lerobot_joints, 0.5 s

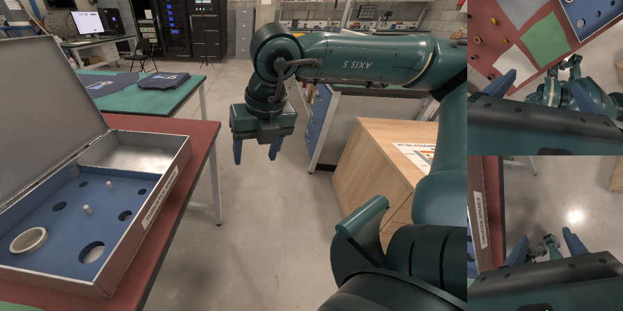R joints 131 65 -110 129 -76 92 -98, 359 -257 170, 17 -6 -98, -35 -94 -1, 68. L joints 15 144 31 96 -23 115 -148, 228 269 442, 0 0 -100, 0 -100 0, 110. Torso joints 278. Base. Head -32 37. Camera 104 -46 420, 68 -42 -60, -52 -85 0
{"right_j1.pos": 131.4, "right_j2.pos": 64.7, "right_j3.pos": -109.7, "right_j4.pos": 129.0, "right_j5.pos": -75.7, "right_j6.pos": 91.8, "right_j7.pos": -97.8, "right_grip.pos": 62, "left_j1.pos": 15.0, "left_j2.pos": 144.1, "left_j3.pos": 31.1, "left_j4.pos": 96.3, "left_j5.pos": -22.9, "left_j6.pos": 115.2, "left_j7.pos": -147.9, "left_grip.pos": 100, "t1.pos": 278.4, "forward.pos": 0.0, "left.pos": 0.0, "turn_left.pos": 0.0, "pan.pos": -31.6, "tilt.pos": 37.2}

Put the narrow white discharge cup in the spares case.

{"right_j1.pos": 131.3, "right_j2.pos": 64.7, "right_j3.pos": -109.7, "right_j4.pos": 128.9, "right_j5.pos": -75.7, "right_j6.pos": 91.8, "right_j7.pos": -97.9, "right_grip.pos": 62, "left_j1.pos": 14.9, "left_j2.pos": 144.1, "left_j3.pos": 31.1, "left_j4.pos": 96.3, "left_j5.pos": -22.9, "left_j6.pos": 115.1, "left_j7.pos": -147.9, "left_grip.pos": 100, "t1.pos": 278.4, "forward.pos": -1.3, "left.pos": 9.3, "turn_left.pos": -1.1, "pan.pos": -31.6, "tilt.pos": 37.2}
